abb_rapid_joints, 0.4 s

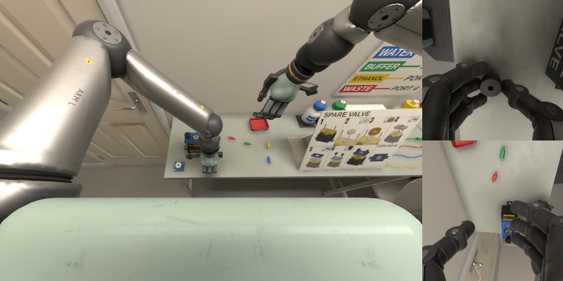R joints 106 55 -83 127 -84 12 -14, 467 -177 314, 20 24 -95, -98 3 -19, 44, tips 0 -32 145, 23 30 146, 0 30 146, -23 30 146. L joints 99 0 -129 114 -51 -5 19, 357 7 29, -1 1 -100, 100 1 -1, 22, tips 0 18 145, 23 -14 146, 0 -21 147, -23 -13 146. Torso joints 868. Base. Head 0 60. Camera 122 -2 678, 50 0 -87, 0 -100 0
T_ROB_R: MoveAbsJ [105.5,54.8,-82.6,127.4,-83.7,12.0,-13.7], vmax, fine, tool0;
T_ROB_R: g_MoveTo 44.1;
T_ROB_R: Set_thumb [0.0,-31.6,144.5];
T_ROB_R: Set_index [23.0,30.2,146.5];
T_ROB_R: Set_middle [0.0,30.2,146.5];
T_ROB_R: Set_ring [-23.0,30.2,146.5];
T_ROB_L: MoveAbsJ [99.2,0.5,-128.6,113.6,-51.3,-5.5,18.6], vmax, fine, tool0;
T_ROB_L: g_MoveTo 21.5;
T_ROB_L: Set_thumb [0.0,18.4,144.9];
T_ROB_L: Set_index [23.0,-13.8,145.6];
T_ROB_L: Set_middle [0.0,-20.8,146.9];
T_ROB_L: Set_ring [-23.0,-13.1,145.5];
Set_torso [868.5];
Set_base [0.0,0.0,0.0];
Set_head [0.0,60.1];

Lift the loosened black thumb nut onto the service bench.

T_ROB_R: MoveAbsJ [105.7,54.8,-82.5,127.3,-83.8,12.2,-13.8], vmax, fine, tool0;
T_ROB_R: g_MoveTo 44.8;
T_ROB_R: Set_thumb [0.0,-32.0,144.6];
T_ROB_R: Set_index [23.0,30.6,146.6];
T_ROB_R: Set_middle [0.0,30.6,146.6];
T_ROB_R: Set_ring [-23.0,30.6,146.6];
T_ROB_L: MoveAbsJ [98.6,0.7,-128.5,113.5,-51.6,-6.0,18.4], vmax, fine, tool0;
T_ROB_L: g_MoveTo 6.9;
T_ROB_L: Set_thumb [0.0,14.8,143.8];
T_ROB_L: Set_index [23.0,-14.4,145.4];
T_ROB_L: Set_middle [0.0,-13.3,144.9];
T_ROB_L: Set_ring [-23.0,-13.7,145.3];
Set_torso [867.1];
Set_base [-0.1,0.0,0.0];
Set_head [-0.1,59.9];
